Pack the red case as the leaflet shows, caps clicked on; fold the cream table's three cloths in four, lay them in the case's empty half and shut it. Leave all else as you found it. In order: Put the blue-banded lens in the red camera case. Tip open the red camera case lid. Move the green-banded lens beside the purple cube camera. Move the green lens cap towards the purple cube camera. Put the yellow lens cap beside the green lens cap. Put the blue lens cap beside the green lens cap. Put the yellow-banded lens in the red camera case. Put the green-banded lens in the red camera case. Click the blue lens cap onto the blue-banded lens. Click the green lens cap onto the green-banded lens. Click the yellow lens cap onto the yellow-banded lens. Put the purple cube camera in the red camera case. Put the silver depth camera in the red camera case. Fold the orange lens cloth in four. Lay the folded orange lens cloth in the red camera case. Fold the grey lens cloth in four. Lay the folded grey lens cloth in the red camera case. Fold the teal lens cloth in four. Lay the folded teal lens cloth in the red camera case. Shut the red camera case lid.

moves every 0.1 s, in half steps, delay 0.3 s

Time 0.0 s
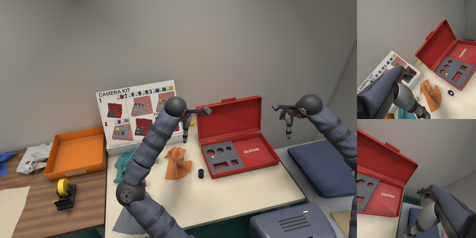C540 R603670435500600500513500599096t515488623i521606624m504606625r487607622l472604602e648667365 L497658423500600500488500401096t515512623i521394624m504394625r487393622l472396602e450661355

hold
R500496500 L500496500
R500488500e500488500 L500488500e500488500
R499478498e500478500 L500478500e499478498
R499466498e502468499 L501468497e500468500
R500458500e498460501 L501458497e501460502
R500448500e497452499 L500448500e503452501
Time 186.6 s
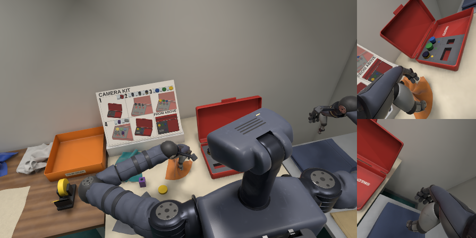C540 R646686450500600500496500600059t515510624i521584625m504584625r487585622l473586609e676654353 L488717426500600500457500410056t515489624i524418625m507418625r490459566l478461560e408669357

L438536452500512500500
L448552453
L459554461
L472542474
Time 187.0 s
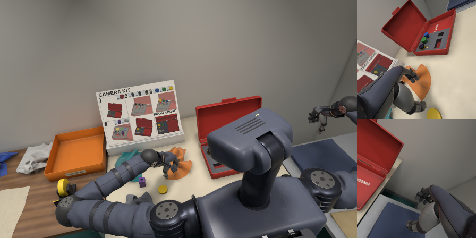C540 R646686450500600500496500600059t515510624i521584625m504584625r487585622l473586609e676654353 L472719415500600500447500415058t515490624i524417625m507416625r490459566l478461560e402665336

L485526485
L494510494
hold
hold
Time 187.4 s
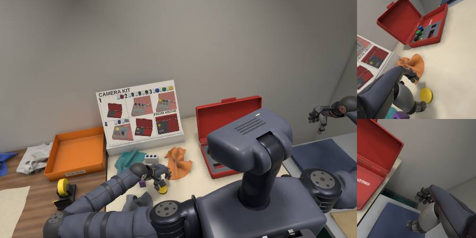C540 R646686450500600500496500600059t515510624i521584625m504584625r487585622l473586609e676654353 L465729408501600500446501416058t515490624i524417625m507416625r490459566l479461560e401664327

L500506500
L500514500
L500522500
L500526500
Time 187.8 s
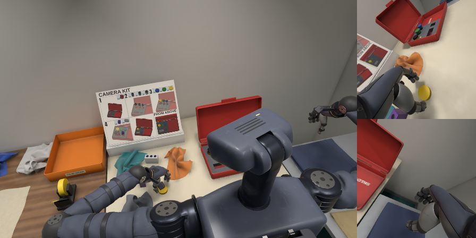C540 R646686450500600500496500600059t515510624i521584625m504584625r487585622l473586609e676654353 L464730407500600500446500416058t515490624i524417625m507416625r490459566l478461560e401665327

L499526498
L499524498
L499520498
L500514500
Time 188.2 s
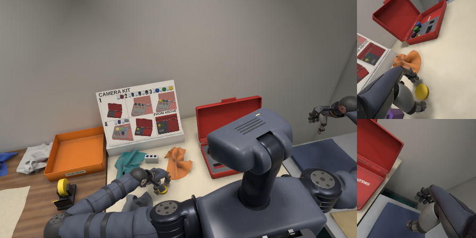C540 R646686451500600500496500600059t515510624i521584625m504584625r487585622l473586609e676654353 L464735407500600500446500416058t515490624i524417625m507416625r490459566l479461560e401666328

hold
L500502500
hold
hold
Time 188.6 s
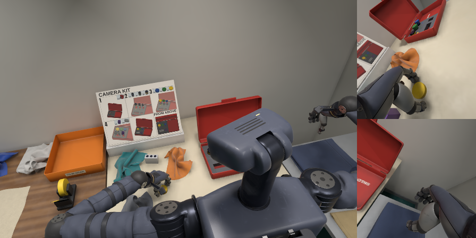C540 R646686451500600500496500600059t515510624i521584625m504584625r487585622l473586609e676654353 L464738407500600500446500416058t515490624i524417625m507416625r490459566l478461560e401667328

Lt500495500i500505500m500505500
hold
Lt500495500i500505500m500505500
Lt500496500i500505500m500505500
Lt500496500i500505500m500505500
Lt500496500i500505500m500505500
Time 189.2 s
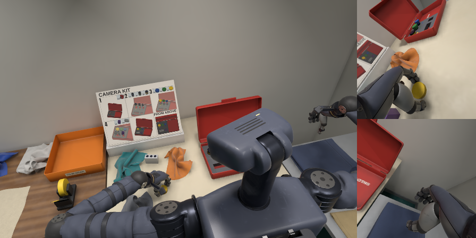C540 R646686450500600500496500600059t515510624i521584625m504584625r487585622l473586609e676654353 L464739407500600500446500416050t515486625i524421625m507421625r490459566l479461560e401667328

Lt500496500i500505500m500505500
Lt500500499i500501500m500501500
Lt500493499i499503499m500503499r500500499l500500499
Lt501486498i499505499m500505498r500500497l501500497
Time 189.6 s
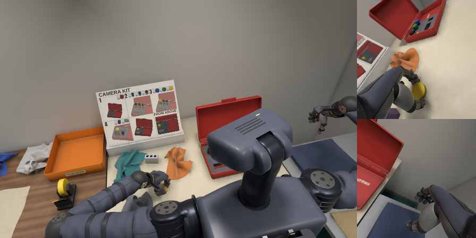C540 R646686450500600500496500600059t515510624i521584625m504584625r487585622l473586609e676654353 L464738407500600500446500416041t515483625i524427626m507426626r490459566l478461560e401667328

Lt501481497i499508499m499508498
Lt501483497i499508499r500500497
Lt501482496i499510498m500509497r500500497l501500498
Ll501500498
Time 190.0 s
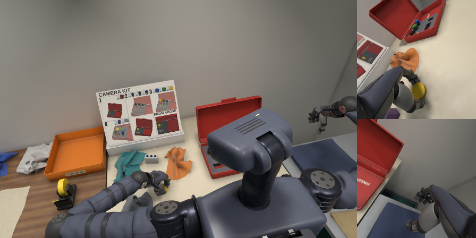C540 R646686450500600500496500600059t515510624i521584625m504584625r487585622l473586609e676654353 L464739407500600500446500416039t515481624i524427625m506427625r490460564l479461557e401667328

Lr500500497l500500498
Lm500509498l500500498
Lr500499497l500500498
hold
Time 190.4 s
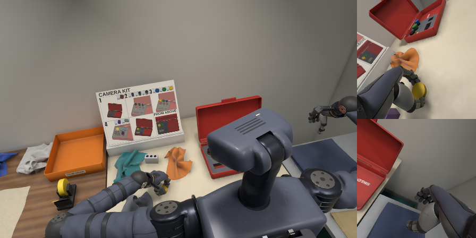C540 R646686450500600500496500600059t515510624i521584625m504584625r487585622l473586609e676654353 L464739407500600500446500416038t515481624i524428625m506427625r490460561l479461555e401667328

Lr500499498l500499498
L500488500
L500466500
L500442500r500499499l500499499
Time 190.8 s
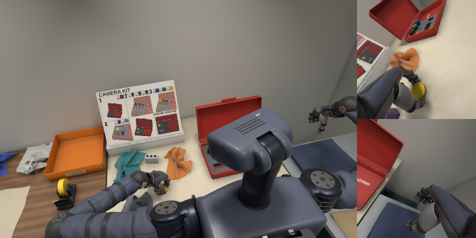C540 R646686450500600500496500600059t515510624i521584625m504584625r487585622l473586609e676654353 L464739407500600500446500416038t515481624i524428625m506427625r490459558l479460553e401667328

L501422502
L514424513498496501500e499482514
L536440528498492501500r499499499l500499499
L554462546499488498500
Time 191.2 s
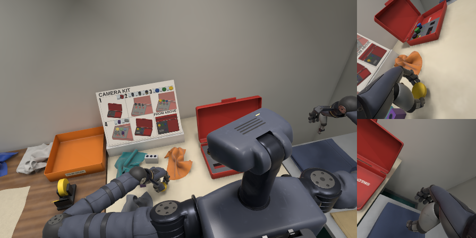C540 R646686451500600500496500600059t515510624i521584625m504584625r487585622l473586609e676654353 L464730407500600500446500416038t515481624i524428625m506427625r490458557l478459552e401665327

L563484555499484498500
L567496557500484500500
L570500558501484502500
L570498558501484502500e541518605
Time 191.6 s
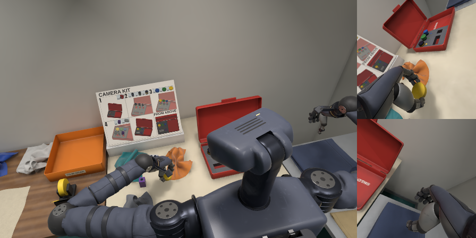C540 R646686451500600500496500600059t515510624i521584625m504584625r487585622l473586609e676654353 L474718416501600499453500412038t515481624i524428625m506427625r490457556l478458551e403666341

L570498558500482500500
L569498556500482500500
L569498556502484499500
L569498556502484499500
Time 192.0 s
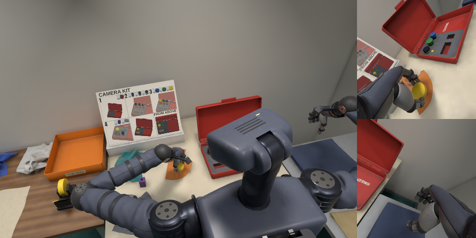C540 R646686450500600500496500600059t515510624i521584625m504584625r487585622l473586609e676654353 L489718428500600499465499406038t515481624i524428625m506427625r490457556l478458551e411671363

L569500556501484502500
L570500558501484502500
L570500558502484499500e573502565
L569498556502484499500
